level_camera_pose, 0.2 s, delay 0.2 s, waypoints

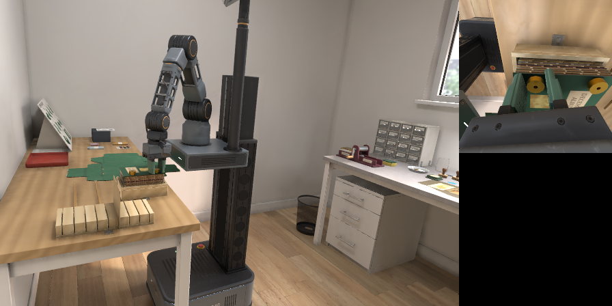R -259 355 1120, 0 100 -1, -75 -1 -66, 31. Base. Camera 460, 2 23 97, 100 -8 0
R435589530500600499425499434031 B500500500

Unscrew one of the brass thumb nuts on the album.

R435589530500600500402500519031
